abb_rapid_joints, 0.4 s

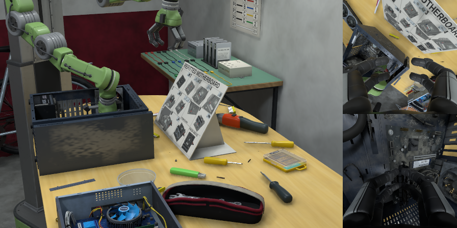R joints -4 5 46 29 153 123 -6, 456 -101 64, -35 24 -91, -77 48 42, 1, tips 19 -8 146, 18 9 147, -18 9 147, -18 -8 147. L joints -14 60 31 15 121 151 -39, 645 41 383, -15 -2 -99, 98 13 -15, 42, tips 18 29 131, 18 -29 131, -18 -29 130, -18 29 131. Torso joints 793. Base. Camera 1821 -1275 759, -62 71 -34, 76 65 -2
T_ROB_R: MoveAbsJ [-4.3,4.8,46.3,28.6,153.0,123.1,-6.2], vmax, fine, tool0;
T_ROB_R: g_MoveTo 1.1;
T_ROB_R: Set_thumb [18.9,-7.9,145.7];
T_ROB_R: Set_index [18.4,9.2,146.8];
T_ROB_R: Set_middle [-18.4,9.0,146.6];
T_ROB_R: Set_ring [-18.4,-7.9,146.7];
T_ROB_L: MoveAbsJ [-14.3,60.3,30.7,15.1,120.9,150.8,-39.2], vmax, fine, tool0;
T_ROB_L: g_MoveTo 42.3;
T_ROB_L: Set_thumb [17.9,29.3,130.9];
T_ROB_L: Set_index [18.4,-29.0,130.5];
T_ROB_L: Set_middle [-18.4,-29.0,130.4];
T_ROB_L: Set_ring [-18.4,29.0,130.5];
Set_torso [792.5];
Set_base [0.0,0.0,0.0];

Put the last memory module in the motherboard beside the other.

T_ROB_R: MoveAbsJ [-4.6,5.4,45.5,28.3,153.0,122.7,-5.8], vmax, fine, tool0;
T_ROB_R: g_MoveTo 0.0;
T_ROB_R: Set_thumb [19.5,5.0,138.8];
T_ROB_R: Set_index [17.4,-9.9,138.4];
T_ROB_R: Set_middle [-19.4,-11.9,135.8];
T_ROB_R: Set_ring [-19.4,13.2,136.7];
T_ROB_L: g_MoveTo 42.6;
T_ROB_L: Set_thumb [17.9,30.0,130.9];
T_ROB_L: Set_index [18.4,-28.2,130.4];
T_ROB_L: Set_middle [-18.4,-29.2,130.4];
T_ROB_L: Set_ring [-18.4,28.6,130.6];
Set_base [0.0,-0.2,0.0];
